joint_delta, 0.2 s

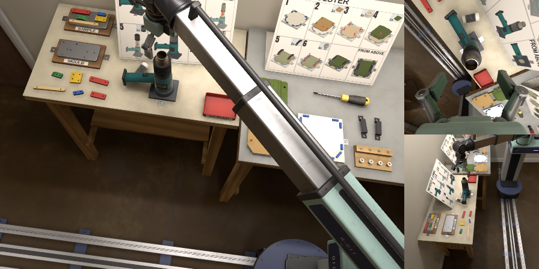R joints 43 100 228 221 0 -100 167, 705 -610 1056, 0 0 -100, -50 -86 0, 96. Torso joints 634. Base. Camera 566 11 1860, -2 -40 -92, -99 -12 7

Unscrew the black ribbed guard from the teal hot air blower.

R500493499499500507500484 B500500500
